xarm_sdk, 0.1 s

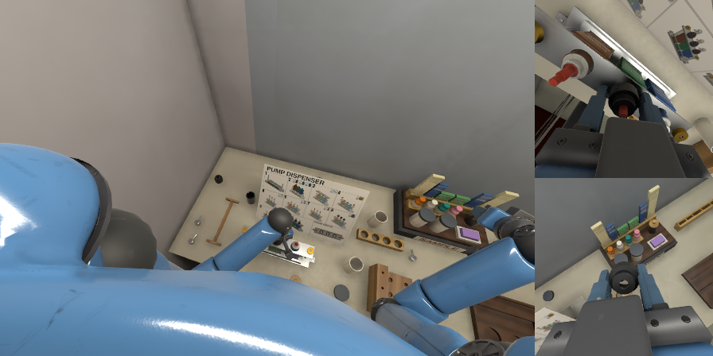R 470 -484 1224, 64 -30 -71, -42 -91 0, 41. L 314 51 940, 0 0 -100, 48 -88 0, 50. Base. Head 18 58. Camera 96 21 1753, 50 16 -85, 31 -95 0
right.set_servo_cartesian([469.7, -484.1, 1224.1, 179.8, -44.6, -24.7])
right.set_gripper_position(371)
left.set_servo_cartesian([313.6, 50.7, 940.3, -180.0, -0.3, 28.5])
left.set_gripper_position(451)
base.move(0.0, 0.0, 0.0)
head.move(17.8, 58.3)

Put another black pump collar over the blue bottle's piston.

right.set_servo_cartesian([469.9, -484.1, 1224.1, 179.8, -44.6, -24.7])
right.set_gripper_position(301)
left.set_servo_cartesian([314.0, 50.8, 940.0, -180.0, -0.3, 56.5])
head.move(17.7, 58.2)
